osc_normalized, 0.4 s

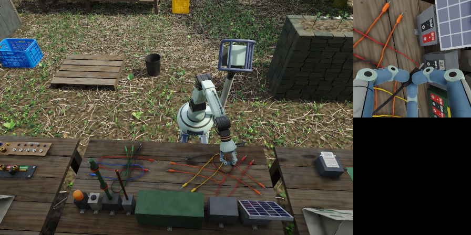R 609 189 174, 58 28 -77, 73 -61 32, 8, tips 0 -14 132, 8 4 129, -11 7 133. Base. Camera 1340 -92 1359, -67 -4 -74, -6 100 0

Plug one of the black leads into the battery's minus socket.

[0.165, -0.177, -0.331, 0.002, -0.011, -0.482, 1.00, 0.000, 0.000, -0.007, 0.000, 0.000, 0.000, -0.006, -0.006, 0.000, 0.000, 0.000, 0.000]
